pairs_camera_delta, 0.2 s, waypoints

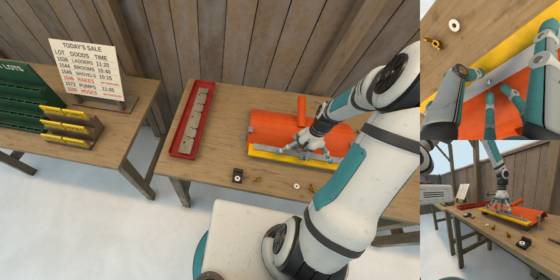R 410 53 856, 0 57 82, 20 -80 56, 43, tips 0 -29 147, 110 -36 131, 18 24 146, -17 24 147, -112 -37 129. Base. Camera 833, 0 -53 -85

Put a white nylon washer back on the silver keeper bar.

position x=+0 y=-5 z=-8 grip=-1 thumb thumb_x=+0 thumb_y=-1 thumb_z=+0 index index_x=+2 index_y=-1 index_z=-2 middle middle_x=+0 middle_y=+0 middle_z=+0 ring ring_x=+0 ring_y=+0 ring_z=+0 little little_x=+0 little_y=+1 little_z=+1 | base forward=+0 left=+0 turn_left=+0.0
